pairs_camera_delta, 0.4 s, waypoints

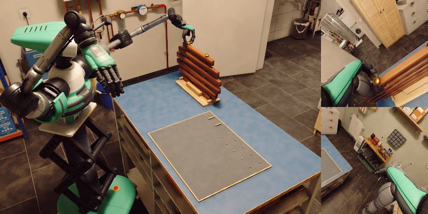R -168 -74 974, 5 81 59, 70 39 -60, 96, tips 15 -12 123, 21 106 124, 4 106 125, -13 107 122, -28 104 102. L 177 -412 1885, 5 80 60, -89 31 -34, 18, tips 16 -30 124, 24 -63 126, 5 -62 125, -10 -43 56, -22 -42 51. Base. Camera 1096, -5 -81 -58

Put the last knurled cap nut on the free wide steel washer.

R: position x=+2 y=+1 z=+0 rotation rx=+0.0 ry=+0.0 rz=+0.1 | L: position x=+2 y=+1 z=+2 rotation rx=+2.1 ry=+32.2 rz=+23.8 grip=-14 thumb thumb_x=+0 thumb_y=-2 thumb_z=-1 index index_x=-1 index_y=+2 index_z=-1 middle middle_x=+0 middle_y=+1 middle_z=+0 ring ring_x=+0 ring_y=+0 ring_z=+0 little little_x=+1 little_y=+0 little_z=+0 | base forward=+0 left=+0 turn_left=+0.0
